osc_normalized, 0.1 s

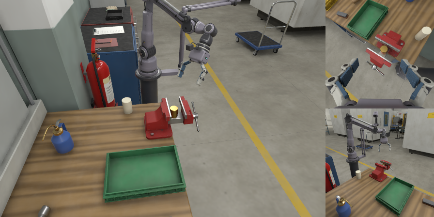R 387 152 1057, 39 -46 -80, -84 -53 -11, 106. Camera 1154 -77 1555, -76 11 -64, 15 99 0

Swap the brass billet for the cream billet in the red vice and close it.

[0.043, -0.055, -0.077, 0.013, 0.036, -0.161, -1.00]
